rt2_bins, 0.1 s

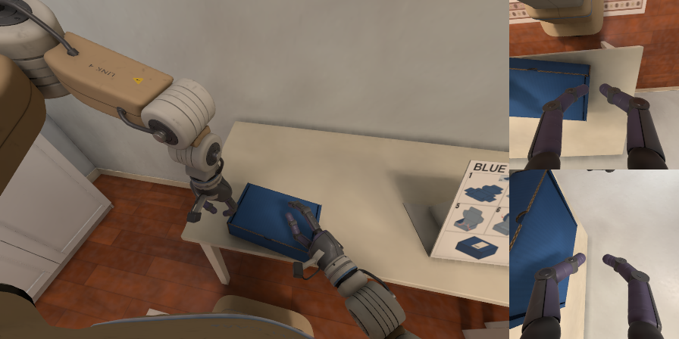R 360 -17 946, 75 64 -14, 18 0 98, 26, tips 0 -21 146, 0 21 147. L 328 169 932, 7 0 -100, 1 100 0, 16, tips 0 16 146, 0 -16 147. Base. Camera 99 21 1377, 66 15 -74, 22 -97 0

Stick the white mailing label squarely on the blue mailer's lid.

0 128 128 128 128 128 128 203 128 128 128 128 128 128 128 128 128 128 128 128 224 128 128 128 128 128 128 127 116 128
